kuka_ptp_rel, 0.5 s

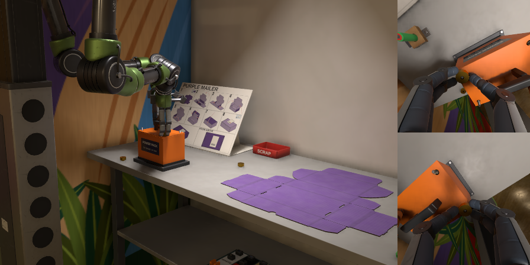R joints -20 -15 109 27 -64 135, 384 -63 946, 0 0 -100, -51 -86 0, 19, tips 0 -18 146, 12 18 146, -12 19 147. L joints -13 7 86 39 -105 77, 462 62 945, 0 0 -100, -54 -84 0, 20, tips 0 19 146, 12 -18 147, -12 -19 147. Torso joints 813. Base. Camera -584 -1236 1285, 68 70 -22, 72 -70 1

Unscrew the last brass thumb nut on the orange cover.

R: PTP_REL {A1 3.54, A2 8.16, A3 -7.47, A4 10.74, A5 -31.57, A6 -41.86}
R: GRIP(0.0)
R: SET_thumb({thumb_x 0.0, thumb_y 9.3, thumb_z -4.2})
R: SET_index({index_x 0.0, index_y -5.2, index_z -2.0})
R: SET_middle({middle_x 0.0, middle_y -5.5, middle_z -2.3})
L: PTP_REL {A1 -1.56, A2 -8.39, A3 9.59, A4 -5.96, A5 29.75, A6 40.24}
L: GRIP(0.0)
L: SET_thumb({thumb_x 0.0, thumb_y -10.8, thumb_z -4.2})
L: SET_index({index_x 0.0, index_y 10.0, index_z -3.9})
L: SET_middle({middle_x 0.0, middle_y 7.4, middle_z -3.0})
